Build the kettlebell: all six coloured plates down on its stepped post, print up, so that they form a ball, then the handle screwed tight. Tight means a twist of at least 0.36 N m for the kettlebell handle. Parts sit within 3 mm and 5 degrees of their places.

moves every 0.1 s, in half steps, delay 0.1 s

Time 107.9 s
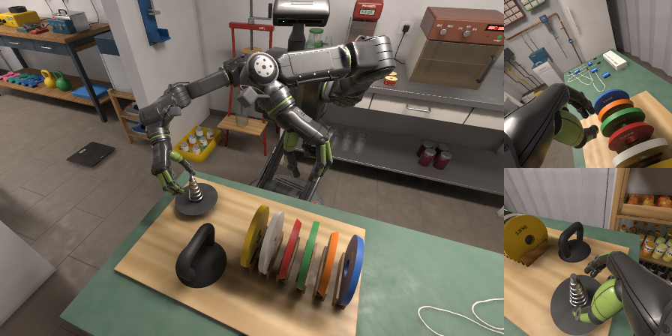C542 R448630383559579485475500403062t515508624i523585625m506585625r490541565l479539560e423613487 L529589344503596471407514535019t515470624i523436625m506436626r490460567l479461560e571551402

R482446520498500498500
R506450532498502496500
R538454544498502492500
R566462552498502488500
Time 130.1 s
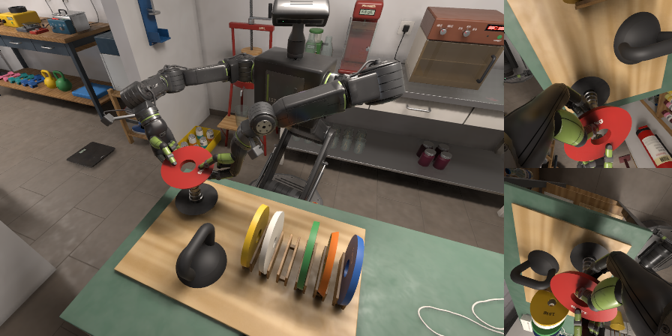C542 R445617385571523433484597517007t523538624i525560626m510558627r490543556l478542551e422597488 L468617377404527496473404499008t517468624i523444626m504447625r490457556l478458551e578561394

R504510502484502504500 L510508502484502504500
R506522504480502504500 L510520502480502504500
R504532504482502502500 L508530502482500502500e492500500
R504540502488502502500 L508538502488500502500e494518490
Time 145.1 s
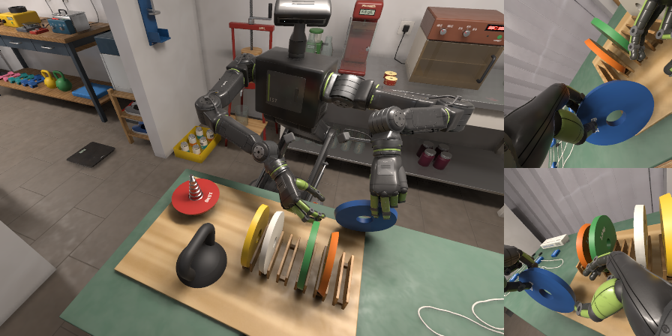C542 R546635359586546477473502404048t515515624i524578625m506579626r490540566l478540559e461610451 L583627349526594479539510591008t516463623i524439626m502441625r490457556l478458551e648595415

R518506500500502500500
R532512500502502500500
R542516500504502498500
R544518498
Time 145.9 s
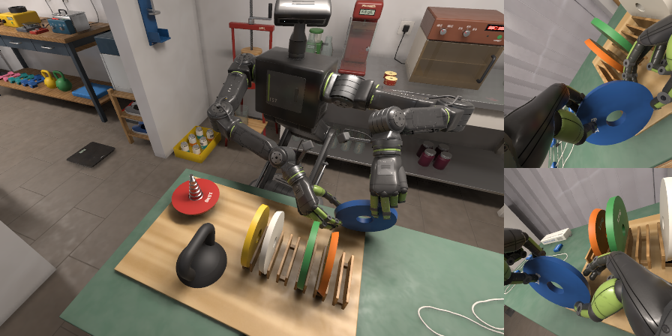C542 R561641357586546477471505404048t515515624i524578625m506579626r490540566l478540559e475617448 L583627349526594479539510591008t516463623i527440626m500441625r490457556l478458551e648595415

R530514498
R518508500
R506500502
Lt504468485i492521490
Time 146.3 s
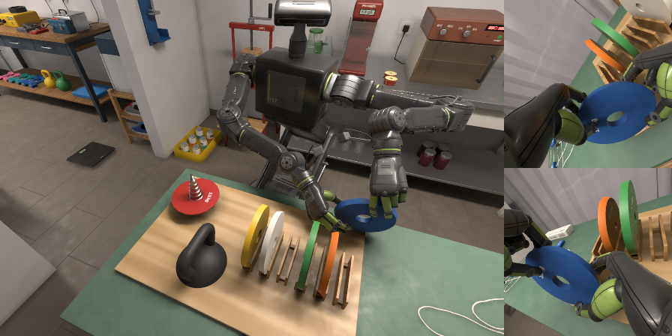C542 R567644356586546477471505404048t515515624i524578625m506579626r490540566l478540559e480618447 L583627349526594479539510591008t516464623i528441625m500442625r490457556l478458551e648595415

hold
R500498502 Li491521490m505520489
hold
hold
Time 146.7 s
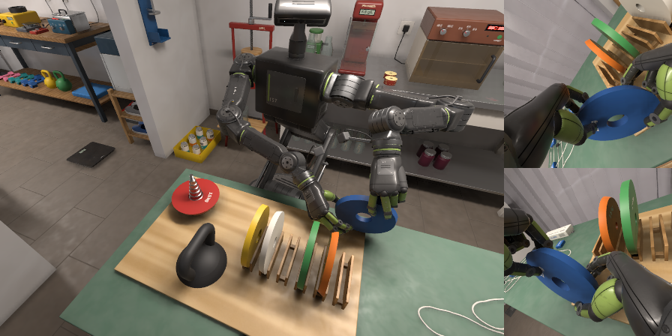C542 R567644356586546477471505404048t515515624i524578625m506579626r490540566l478540559e480618447 L583626349526594479539510591008t515465624i531444624m503441625r490457556l478458551e648595415

hold
Rt500505500i500495500m500495500 Lt506466484i489519491
hold
Rt500505500i500495500m500495500
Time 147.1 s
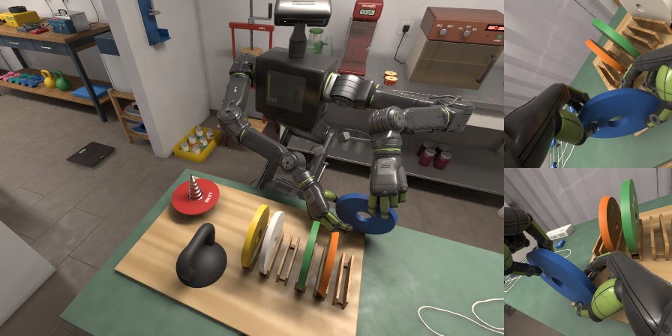C542 R567644356586546477471505404043t515518624i524575625m506576626r490540566l478540559e480619447 L583627349525594479539510591008t515465624i529444624m505441625r490457556l478458551e648595415

Rt500504500i500495500m500495500
Rt500504500i500495500m500495500
Rt500504500i500495500m500495500 Lt508466484i492520489
Rt500504500i500495500m500495500
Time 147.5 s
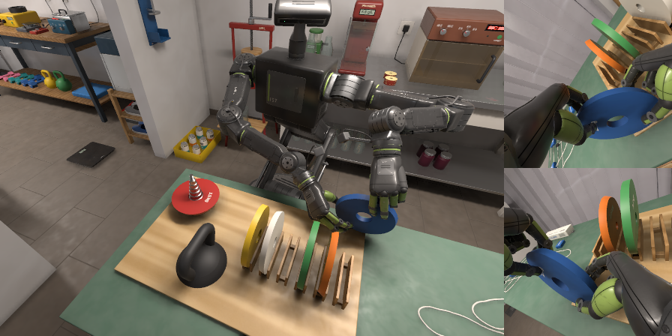C542 R567644356586546477471505404032t515522624i524569625m506569626r490540566l478540559e480619447 L583627349525594479539510591008t514465624i527444625m505441625r490457556l478458551e648595415

Rt500499500i500495500m500495500
Ri500495500m500494500 Li498519491
Ri500495500m500494500
Ri500494500m500494500
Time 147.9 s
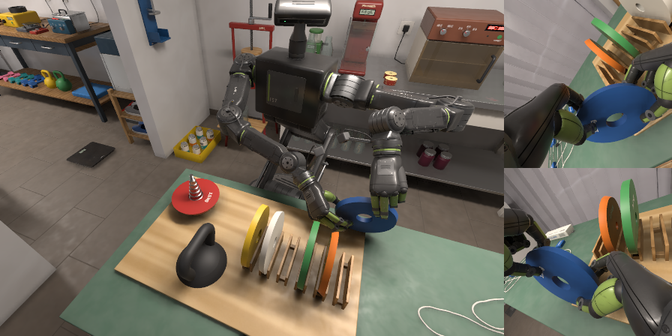C542 R567644356586546477471505404025t515522624i524563626m506562626r490540566l478540559e480619447 L583627350526594479539510591008t514465624i520442625m505442625r490457556l478458551e648595415

Ri500494500m500494500
Ri500494500m500494500
Ri500499500m500494500 Lt507468484
Rt500503500i500498499m500499499
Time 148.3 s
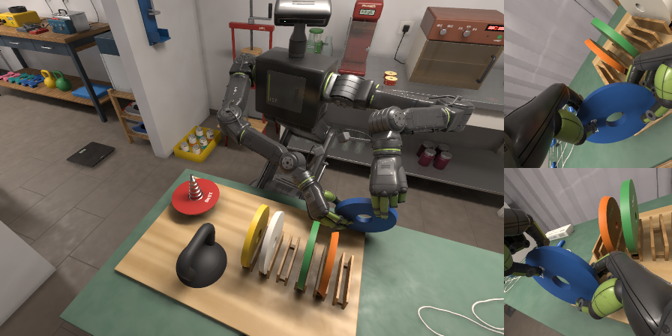C542 R567644356586546476471505404019t515522624i524557626m506555626r490540566l478540559e480618447 L583627350526594479539510591008t515464624i519441625m505441625r490457556l478458551e648595415

Rt501512498i499494498m500496497r500500499
Rt502524493i497488495m499490494r500500497l501500498 Lt506468485
Rt503533487i496483492m499484491
R500494504500500498500t503532486i496482491m499484490r500500497l501500497 L498500504
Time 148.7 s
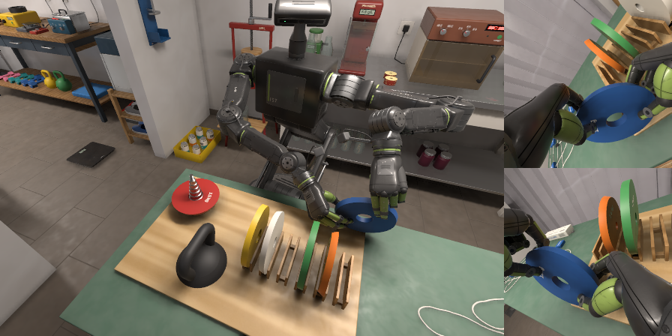C542 R567644356586546476471505404009t516530623i523555625m506553624r490540564l479540558e480618447 L583627349526594479539510591008t514464624i519441625m505441625r490457556l478458551e648595415

R498472504498500496500t504532486i496480491m500483490r500500497 L498482504502498504500
R496450506500500492500r500500497l500500498 L496462504508496508500
R482438514510496486500t505533486r500500497l500500498e472452496 L484450504522490512500
R468436526522490482500t506534485i497482492m499483491r500500497l500501498 L468452506536484516500t504466484i501517493m500518489
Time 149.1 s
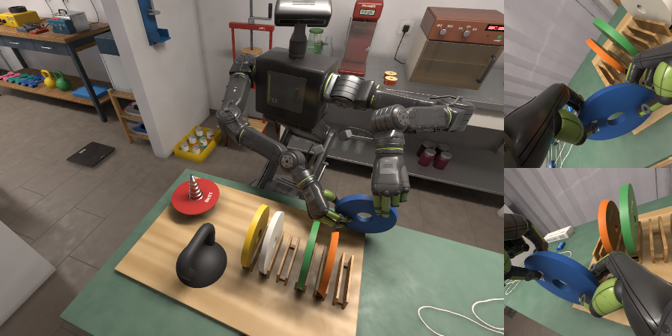C542 R566640356587544477471507405008t513530623i522553625m506553624r490540561l479540555e476615447 L583623350522596485537506593008t515466624i519443624m505443625r490457556l478458551e646592413

R454440528528490480500 L460458506544480520500
R456446528528492478500t507534485r500501497l500501498 L460462506544478524500
R460448528528496476500 L464464506544474524500
R462448528528500476500 L468466506544472526500
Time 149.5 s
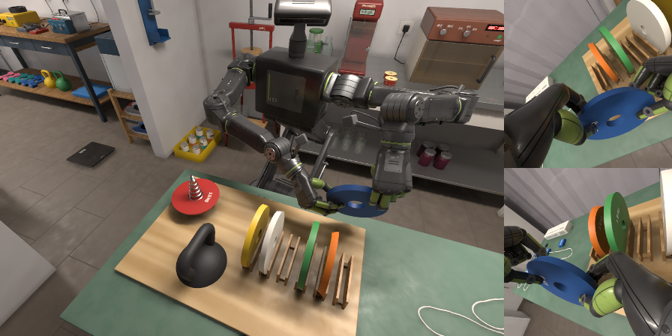C542 R556630361593534489478531407008t513530624i524553625m507552624r490541558l479541553e466606449 L575617352507598519525479595008t513466624i521444624m503443625r490457556l478458551e638581407

R460452528528504476500t508534485r499501499l500501499 L468470508542472526500t506464483m502518489
R460456528528506476500e464484514 L470474510542470526500
R460462526530508476500e466476514 L470478510540466526500
R460466524532510478500i495482491r500502499 L470484512538464526500
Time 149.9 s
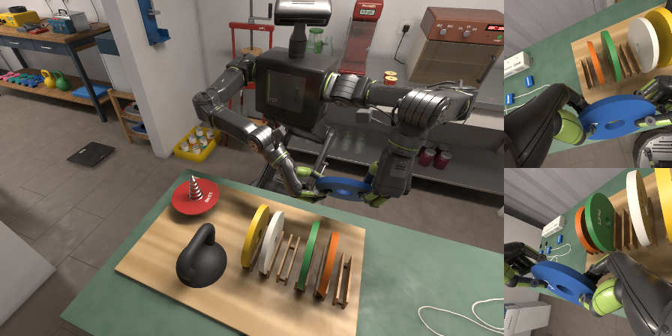C542 R548622366597521491481554418008t514530624i524553625m507552624r490542556l478542551e457602452 L568612354482586548511453587008t511466624i521444624m507442624r490457556l478458551e632578403

R460472524532514480500 L472490514536464524500
R460476522532516480500 L474494516536462524500t509465484m497518490
R462482522534518480500 L476498518534458522500
R462484522534518482500 L476502520532456520500t511466484m496519490
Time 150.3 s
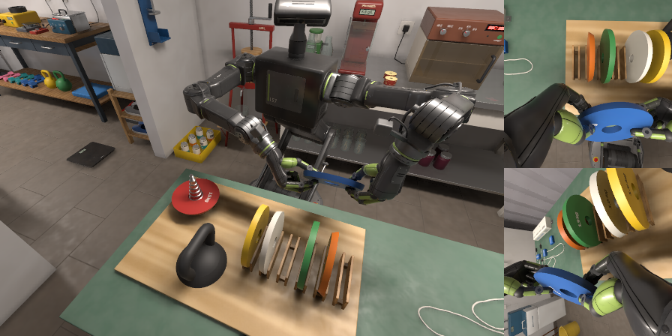C542 R539617370598509484482575436008t513530623i522553625m507553625r490543556l478542551e449599456 L561611357453565560499432573007t510465624i521444624m511441625r490457556l478458551e633581403

R462484522536520484500 L476506522532456516500
R464486522536522486500t510534484m497481489 L476506524532456514500t513467484i499516492m496521488
R462486520536524488500 L476506524530454512500e520512514
R462486520536526488500 L474506524530452510500t516467484m501522488
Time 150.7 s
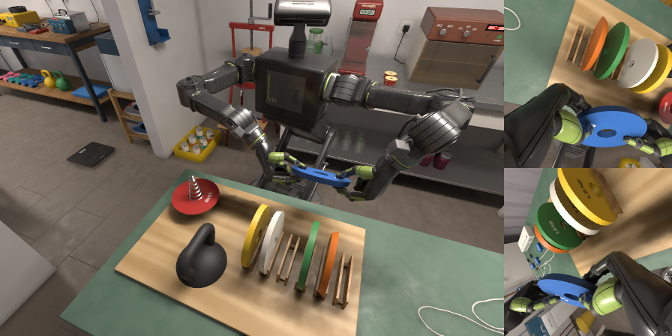C542 R531615373595505470483590461008t513531623i522553625m507555625r490543556l478542551e444594460 L555612361428544554488416552007t508464623i523444625m506440625r490457556l478458551e637585406

R460486520536526492500t510532485m497478487 L470504526530450508500
R456486520536528494500 L464504530530450504500
R446486520536530496500 L450504532528450502500t517468485i496517492m497524487
R432488522534528498500 L436504532526452500500
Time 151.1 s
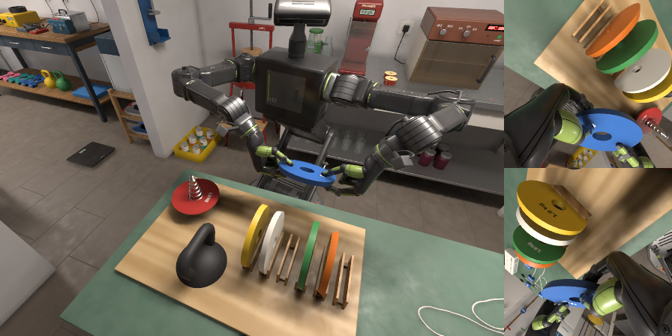C542 R522614376588512453482598491008t512532623i522553625m507556626r490543556l478542551e440586465 L547614365410530532478406526007t508463623i525443625m507439626r490457556l478458551e640587408

R414488520528524500500 L416502530522460500500t517469485i495519491m497525486
R400492518520520502500t511530486m498476486 L400502528516468500500e450460468
R392494516512516500500 L392502524510476498500t517470485i493521490m497525485e434450462
R392496514506512498500 L392502524506484498500e424450462
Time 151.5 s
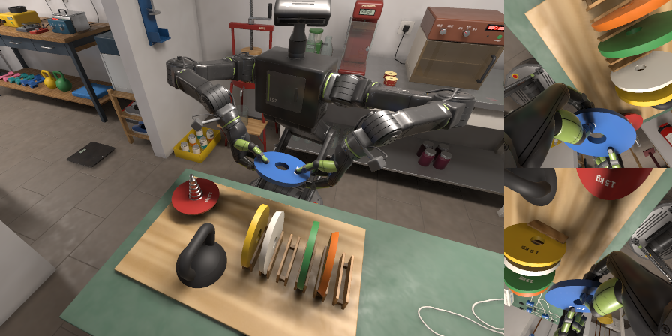C542 R502614379579523443481597512008t513532623i522554626m506557626r490543555l478542551e433584473 L527615369404526511474403505008t511463623i527441625m507439626r490457556l478458551e630580401

R392496514502510500500 L394502522502488498500i491523488e414454464
R394496514500508500500 L394502520500490498500e408456468
R394496514498508498500 L394500518500492498500e400460472
R392498514498508500500t507529487i497479489 L394498518500492498500t510470486i496524489m499522487e396464478
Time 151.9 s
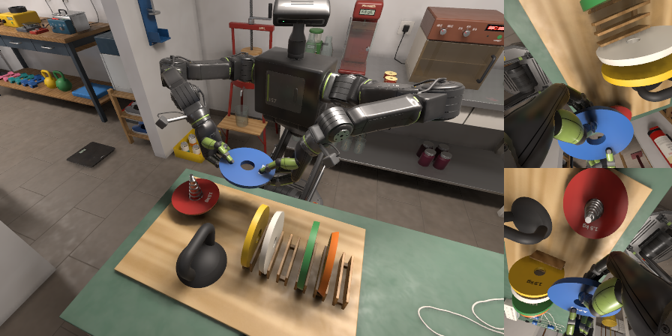C542 R478615382575524439482597516008t518533623i522556626m506555625r490544556l478542551e426587482 L503616373404526504474403501008t518463624i522439626m506441625r490457556l478458551e611571394

R390498514500508500500t504530487i497478489m499480488 L394498518498492498500t506469486m499519489e392470484
R392498514500506500500t501530487m499483490 L398498516498492500500t501469486m499516491e392474490
R404498514498506500500 L408498514500494500500e402482496
R418496514498506500500 L422498512500494500500t498468485i494524488
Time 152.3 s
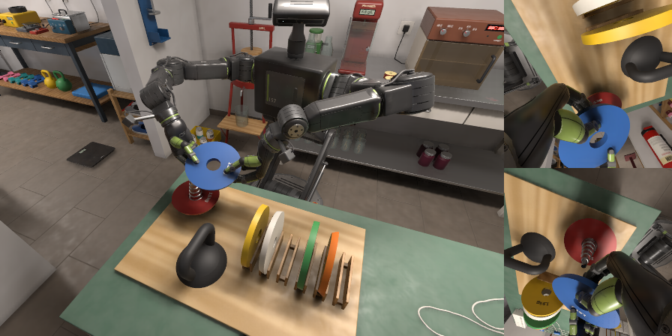C542 R455616384573524436483597517007t520532623i523555626m505552624r490544556l478542551e422589488 L480617375403526499474403499008t524464624i525440626m509444624r490457556l478458551e589565392

R440496510498506500500t500530487i496479490 L444496510
R460494508 L462494506498496498500
R482492506 L484494502
R496492502500502500500t500529487m499481489
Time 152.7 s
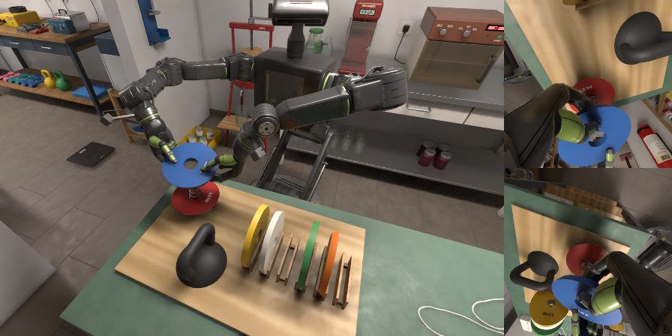C542 R442617386571523433483597516007t519532623i523556626m505554625r490544556l478542551e421590490 L467618377404526497474404499008t523465624i527440626m510443624r490457556l478458551e579564393

R504492502 Lt497468485
R504492502
hold
Rt500528488m498479488
